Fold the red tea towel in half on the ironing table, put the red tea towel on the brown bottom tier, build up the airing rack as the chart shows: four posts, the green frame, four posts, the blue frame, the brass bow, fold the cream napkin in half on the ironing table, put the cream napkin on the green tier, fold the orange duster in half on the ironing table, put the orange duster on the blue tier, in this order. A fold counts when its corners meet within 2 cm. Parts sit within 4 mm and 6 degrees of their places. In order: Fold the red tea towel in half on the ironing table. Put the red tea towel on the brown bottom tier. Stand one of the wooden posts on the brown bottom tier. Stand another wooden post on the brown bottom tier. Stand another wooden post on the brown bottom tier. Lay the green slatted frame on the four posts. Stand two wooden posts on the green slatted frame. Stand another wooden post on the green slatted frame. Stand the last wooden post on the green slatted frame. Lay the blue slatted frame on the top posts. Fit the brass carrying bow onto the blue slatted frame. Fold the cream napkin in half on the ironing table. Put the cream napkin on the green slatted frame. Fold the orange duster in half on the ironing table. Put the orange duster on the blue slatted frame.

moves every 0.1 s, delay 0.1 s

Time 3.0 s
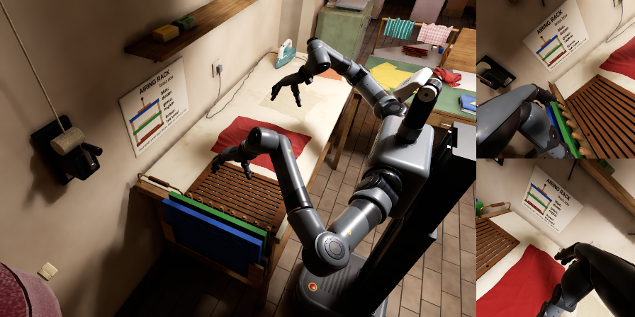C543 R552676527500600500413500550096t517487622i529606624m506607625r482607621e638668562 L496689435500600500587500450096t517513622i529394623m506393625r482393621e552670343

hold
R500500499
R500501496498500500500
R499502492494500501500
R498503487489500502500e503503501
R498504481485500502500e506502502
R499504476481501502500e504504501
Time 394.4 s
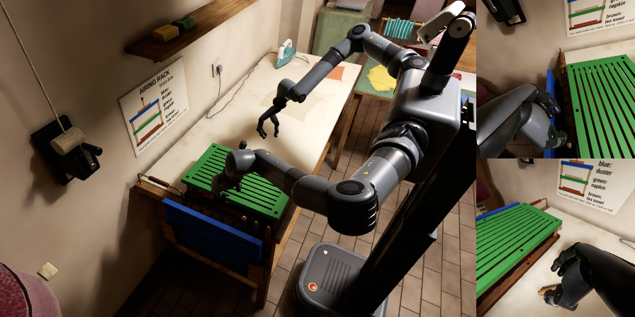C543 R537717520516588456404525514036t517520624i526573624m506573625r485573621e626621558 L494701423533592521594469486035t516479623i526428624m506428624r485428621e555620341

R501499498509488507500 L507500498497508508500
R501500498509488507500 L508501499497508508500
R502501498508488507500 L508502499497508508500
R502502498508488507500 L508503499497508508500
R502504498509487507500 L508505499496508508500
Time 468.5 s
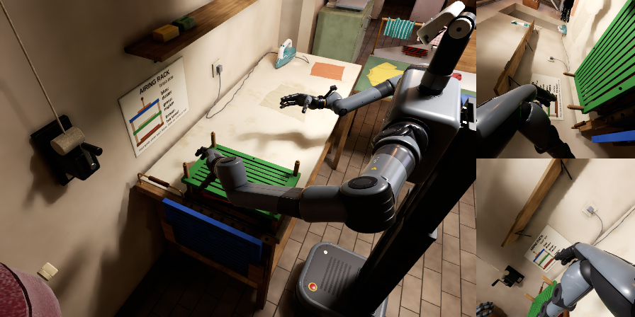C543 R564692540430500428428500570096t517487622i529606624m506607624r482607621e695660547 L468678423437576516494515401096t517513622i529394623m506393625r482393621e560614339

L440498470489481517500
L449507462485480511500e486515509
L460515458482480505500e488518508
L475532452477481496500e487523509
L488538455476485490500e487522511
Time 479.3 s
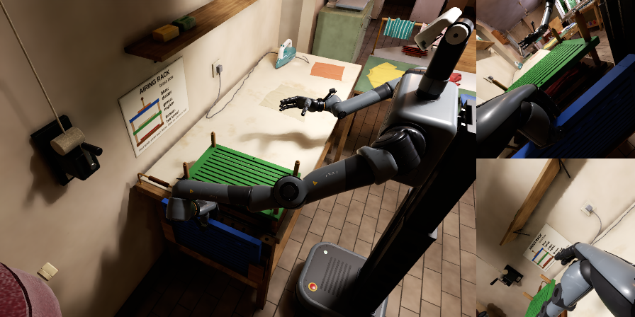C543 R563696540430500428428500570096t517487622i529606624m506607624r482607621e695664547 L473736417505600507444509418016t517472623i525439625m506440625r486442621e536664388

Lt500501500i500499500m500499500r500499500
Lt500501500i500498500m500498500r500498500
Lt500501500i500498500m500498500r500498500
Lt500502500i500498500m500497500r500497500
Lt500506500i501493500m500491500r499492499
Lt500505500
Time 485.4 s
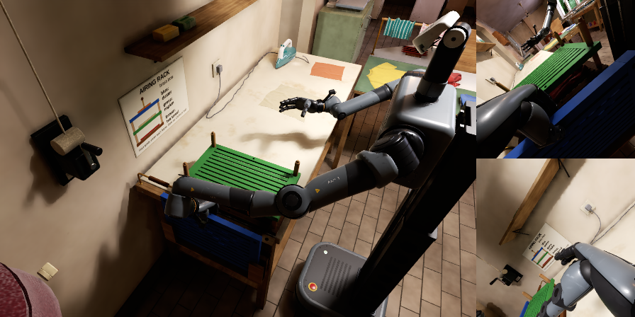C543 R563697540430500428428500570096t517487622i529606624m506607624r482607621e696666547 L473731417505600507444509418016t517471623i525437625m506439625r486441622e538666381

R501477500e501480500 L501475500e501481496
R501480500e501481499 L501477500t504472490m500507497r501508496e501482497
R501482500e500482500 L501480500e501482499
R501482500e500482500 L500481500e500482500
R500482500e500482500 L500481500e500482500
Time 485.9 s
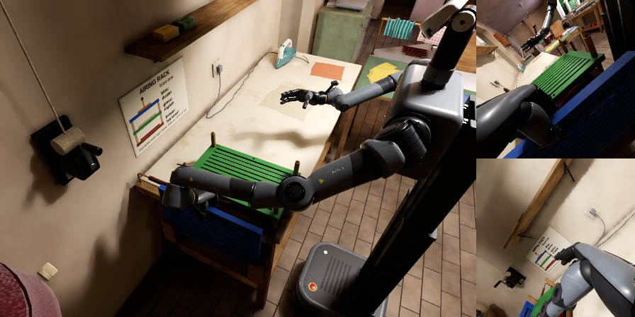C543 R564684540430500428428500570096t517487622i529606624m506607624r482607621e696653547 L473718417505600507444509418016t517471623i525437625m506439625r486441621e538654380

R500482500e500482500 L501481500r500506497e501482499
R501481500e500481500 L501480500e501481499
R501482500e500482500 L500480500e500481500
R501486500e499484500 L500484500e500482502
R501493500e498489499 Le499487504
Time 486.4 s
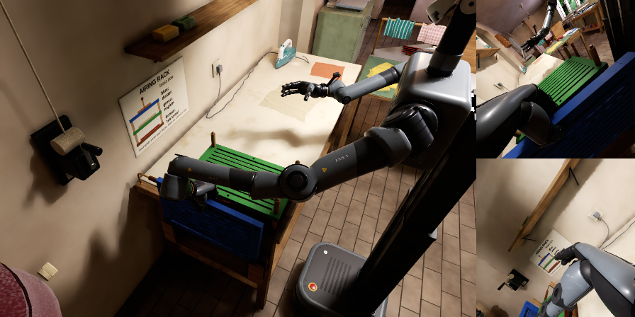C543 R564675540430500428428499570096t517487622i529606624m506607624r482607621e696643547 L473709417505600507444509418016t517471623i525437625m506439625r486441621e538644380

hold
hold
hold
hold
R500499500499500501500t500504501i500498500m500497500r500497500 L501490500
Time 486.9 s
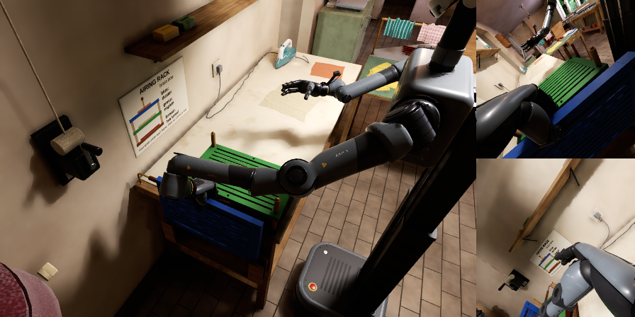C543 R563675540430500428428500570096t517487622i529606624m506607624r482607621e695642547 L473709417505600507444509418016t517471623i525437625m506439625r486441621e537643381

R500500499497499501500t500509502i499493501m500492500r501491500 L501481500
R499500499495499502500t500515502i499489501m500488500r501487500 L501474500
R498500499494499502500i499486500m500488500r501488500 L500470500
R498500498494499502500i499488500m500488500r501488500 L500467500
R498500498494499502500i499488500m500488500r501488500 L500466499
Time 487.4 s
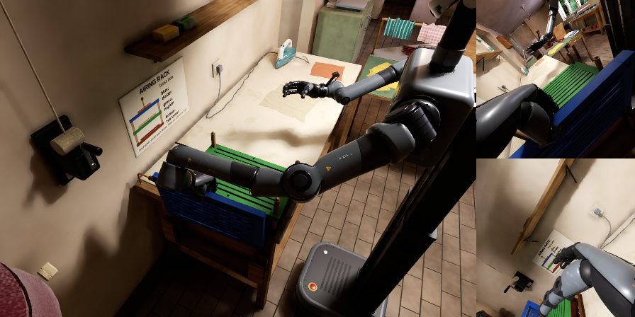C543 R563675539431492428427503569076t517500624i528591625m506594624r483593621e693643548 L473697417505600507444509418015t518469623i525437625m506439625r486442620e538641376

R498500497494499502500i499494500m500495500r500495500 L501467500
R498500497494499503500t500502498i500496500m500495500r500496500 L501468500t502475490i499517494r500504498
R497500498494499503500t500507499m500497500r500498500 L500468500
R497500499494499502500t500501500i500497500m500498500 L501467501
R497500498494499502500t500510500i499492500m500495500 L500467500
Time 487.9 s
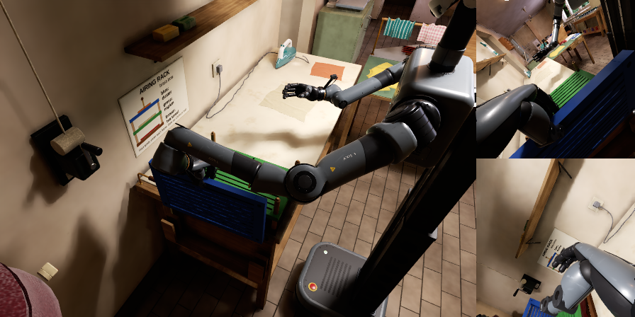C543 R561674538433481428426507567059t517507624i527583625m506584624r484583621e690646548 L473680417505600507444509418015t518469623i525437625m506439625r486442620e538637372

R497501498494499502500t500503500i500499500m500499500 L500467500
R497501497494499502500t500507500i500498500m500498500 L501467500
R497500497493498502500t500499500i500504500m500501500 L501466500e497482495
R498501497493498503500 L501467500e497478494
R497501498493499503500 L500467500t501475490e497481498
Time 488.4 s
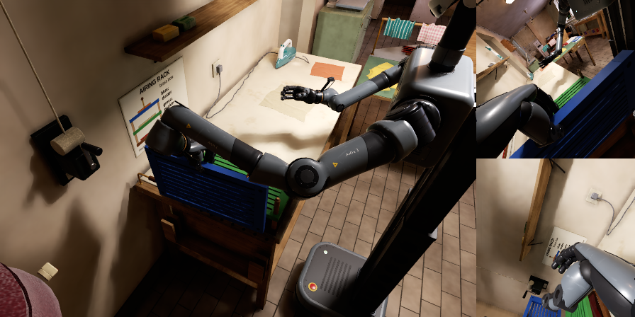C543 R559674537437469429423512563052t517512624i527580625m506582625r484583621e687649548 L473662417505600507444509418015t518469623i525437625m506439625r486442620e537630369

R497501497492499503500 L500468500e498480498
R496501497492499503500 L501468500e498479497
R496501497492498503500 L501467500
R497501497492498503500 L501466500e497482502
R496501497492499503500 L500467500e498479502
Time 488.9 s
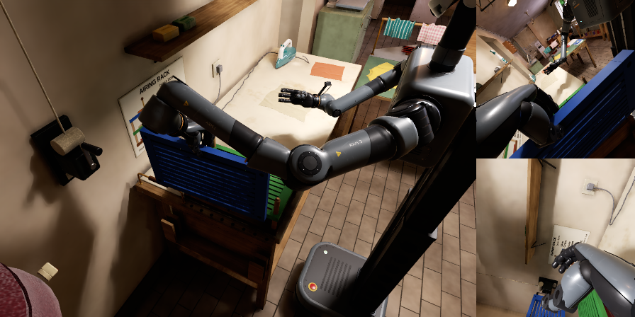C543 R557675535441454434421517558054t517511624i527582625m506582625r484583621e682654547 L473643417505600507444509418015t517470623i525437625m506439625r486442620e535618369

R496501497491499503500 L500467500e498480503
R496501496491498503500 L501467500500499500500r500503499e498480503
R496502496491498503500e494503499 L502468501500498500500e500482500
R496502496491498504500e491510496 L504470505500494500500
R495502496491498504500 L507472511500491500500
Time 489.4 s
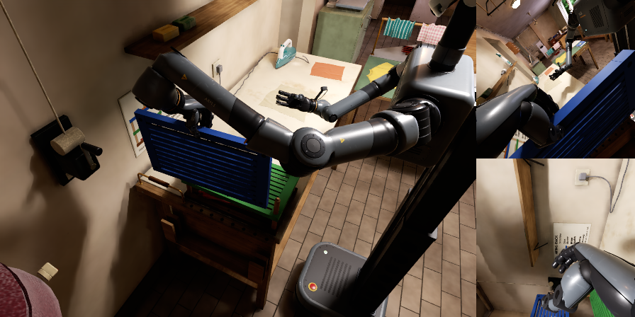C543 R554675534446441440418521553054t517511624i527582625m506582625r484583621e678657546 L473628417505600507446509416016t517470623i525437625m506439625r486441620e534609370

R496502496492499503500 L510474516500490500500
R497502496492499502500 L513477519501490500500
R497502497492499502500 L514479521501491500500
R497501497493499503500 L515481522500492499500
R497502497493499503500 L515482523500492499500
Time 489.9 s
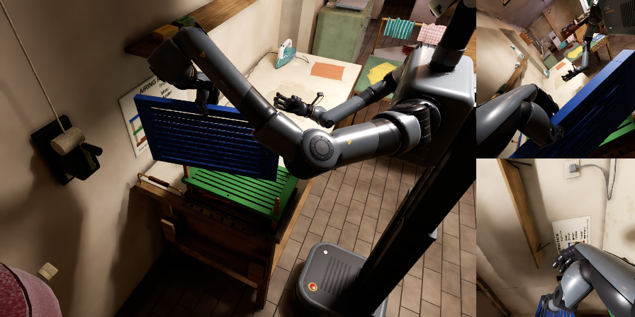C543 R552676532451429449415524548054t517511624i527582625m506582625r484583621e673662543 L480616427504600508462509408016t517470623i525437625m506439625r486441620e536606365

R497502497493499503500 L514483523501491500500e503494494
R497501497493498502500 L514484523501490500500e503492494
R497501497493498502500 L515484523500490500500
R497500497494499502500 L515485522500490500500
R498500498495499502500 L514487521501489500500
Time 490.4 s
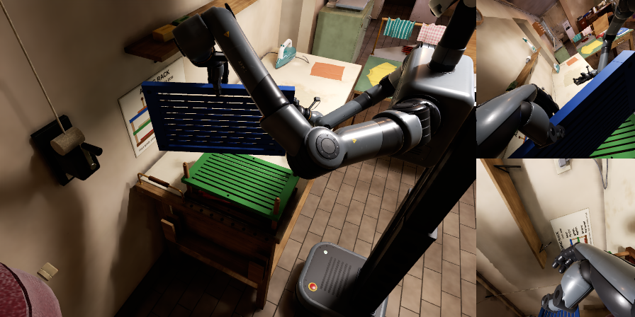C543 R550676531457420458413526542054t517511624i527582625m506582625r484583621e668666540 L488607441503600508481509402016t517470623i525437625m506439625r486441620e538603363

R498499498495499502500 L514488520501489500500
R498500497496500502500 L513488519501489500500
R498500497496500502500 L514487520501489500500
R498499498495499502500 L514488521500488500500
R498499498495499501500 L514488521500488500500
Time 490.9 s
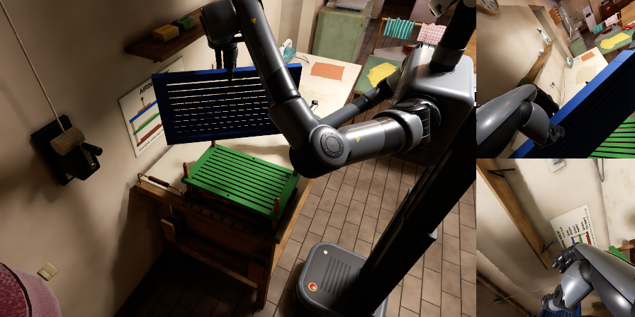C543 R549676530460415464411525539054t517511624i527582625m506582625r484583621e666668539 L495602451502600509501509400016t517470623i525437625m506439625r486441620e539601361

R498500498495499501500 L514489521500489500500
R498499498495499502500 L514489522501489501500
R498499497496499502500 L514489522501489501500
R498499497496499502500 L514491521500489500500e498491507
R498499498495499502500 L514491521500489500500
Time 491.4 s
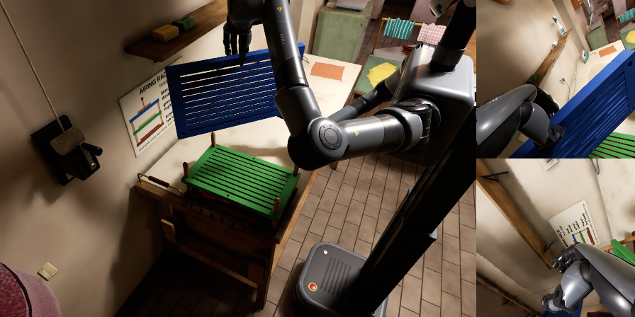C543 R547676529464411472410526534054t517511624i527582625m506582625r484583621e663670536 L503596464499600509524509403016t517470623i525437625m506439625r486441620e537597365

R498498498495499502500 L514491521500488500500
R498498498496499501500 L515492522500488500500
R498499498496499501500 L515492522501489500500
R499499498495499502500 L514492522501489501500
R499498498495499502500 L514494521500489501500
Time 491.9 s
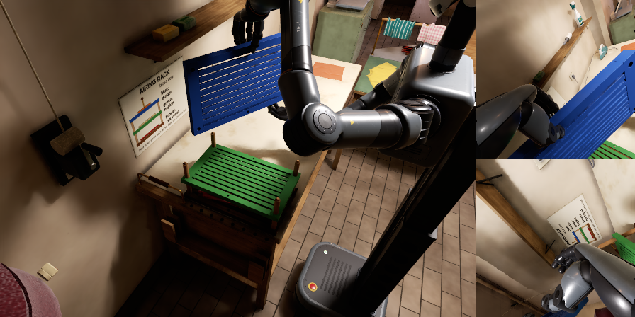C543 R546675528467408479408526531054t517511624i527582625m506582625r484583621e662671535 L510593474498600509543509410016t517470623i525437625m506439625r486441620e535594371

R498498498495500502500 L515495521500489500500
R498498498496500502500 L514495521500489500500
R499498498496499501500 L514495522500489500500
R499498498496499501500 L514495522500489500500
R499497498497499501500 L514496522500489500500
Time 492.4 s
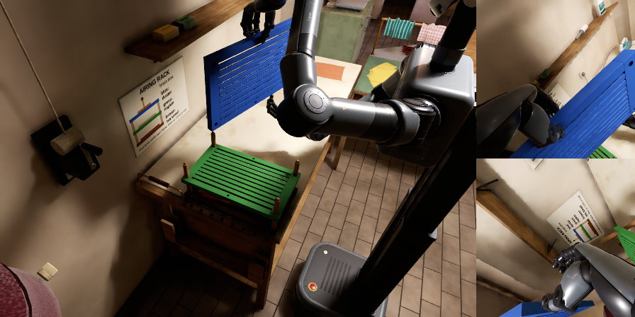C543 R545674527471405487407525527054t517511624i527582625m506582625r484583621e660673533 L518591488496600508563509423016t517470623i525437625m506439625r486441620e533589385

R499496498497499501500 L514496522500488501500
R498495498497499501500 L515496522500488501500e502486525
R498495498497500502500 L515496522500489500500
R499495498497500502500 L515496522501489500500
R499494498497499501500 L514497522500489500500
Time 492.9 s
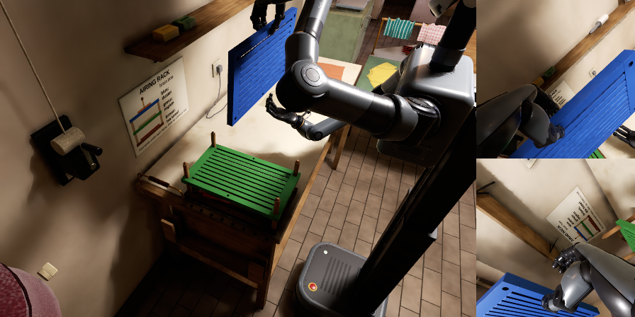C543 R544672527473404492406524525054t517511624i527582625m506582625r484583621e659674532 L525589499494600507577509437016t517470623i525437625m506439625r486441620e533584396

R499493498496499501500 L514497522500489501500t503474490i499518493
R499493499496500501500 L515497522500489501500
R499493499497500501500 L514497522500489500500
R499493498497499501500 L514497522500489500500
R499492498497499501500 L514497522500489500500
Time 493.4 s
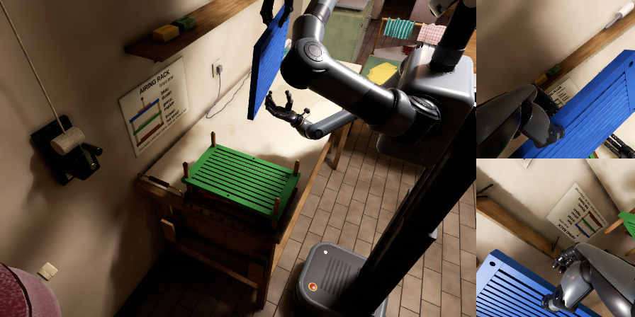C543 R543668526475403498405524522054t517511624i527582625m506582625r484583621e659675531 L534588512493600505590509457016t517470623i525437625m506439625r486441620e539578416

R499492498497499501500 L515497522500489500500e517484527
R499492498497499501500 L515497522501489501500e521479524
R500492498497500501500 L513497519501490501500e522480521
R500493498498500501500 L511498516500491500500e521483519
R499495498498500501500 L509498512500493500500e516489515
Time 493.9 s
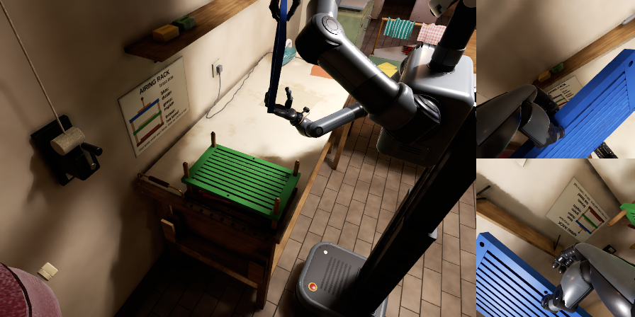C543 R543664526477403503405523520054t517511624i527582625m506582625r484583621e659675531 L540588523492600504596509474016t517470623i525437625m506439625r486441620e547571427

R499496499 L506498508500496500500e510496511
L502499503e505499505
hold
hold
hold
